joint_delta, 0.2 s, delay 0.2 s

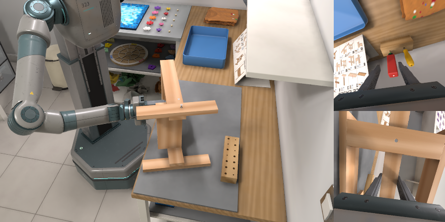R joints 60 43 -107 114 110 39 35, 589 -15 958, 65 76 0, -4 4 100, 50. L joints 99 106 -103 65 -76 53 154, 360 953 1023, 54 19 -82, -34 94 0, 66. Torso joints 770. Base. Camera 1178 -664 1818, -49 51 -71, 73 68 -1

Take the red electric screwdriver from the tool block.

R500499500500501500499490 L490484481486496474531500 B500500500
